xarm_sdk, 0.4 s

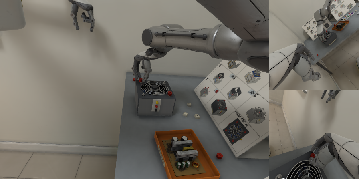R 544 -63 111, 2 2 -100, 22 98 3, 21, tips 16 32 134, 26 70 135, 7 69 135, -11 43 68. L 497 255 272, 0 0 -100, -56 83 0, 31, tips 13 -18 134, 16 -84 136, 7 -47 80, -11 -43 71. Base. Camera -1 -447 438, 69 52 -50, 63 -77 7
right.set_servo_cartesian([544.4, -62.8, 111.3, 178.4, 0.7, 167.2])
right.set_gripper_position(175)
right.move_thumb(15.5, 31.9, 133.7)
right.move_index(26.0, 69.6, 135.1)
right.move_middle(6.6, 69.4, 134.8)
right.move_ring(-10.7, 42.9, 67.7)
left.set_servo_cartesian([497.4, 255.0, 271.9, -179.9, -0.1, -145.9])
left.set_gripper_position(258)
left.move_thumb(13.2, -17.8, 134.4)
left.move_index(16.3, -84.1, 135.8)
left.move_middle(6.9, -46.8, 79.9)
left.move_ring(-10.8, -43.5, 71.4)
base.move(0.0, 0.0, 0.0)

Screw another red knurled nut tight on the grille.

right.set_servo_cartesian([545.2, -62.7, 114.0, 177.6, -0.1, 214.8])
right.set_gripper_position(182)
right.move_thumb(15.3, 31.6, 133.8)
right.move_index(26.0, 69.5, 135.0)
right.move_middle(6.6, 68.9, 134.8)
right.move_ring(-10.6, 43.2, 70.7)
left.set_servo_cartesian([497.4, 255.2, 271.9, -179.9, -0.1, -145.9])
left.set_gripper_position(257)
left.move_thumb(13.1, -17.8, 134.5)
left.move_index(16.3, -84.0, 135.8)
left.move_middle(6.9, -47.0, 80.0)
left.move_ring(-10.8, -43.5, 71.6)
base.move(0.0, -0.1, 0.0)
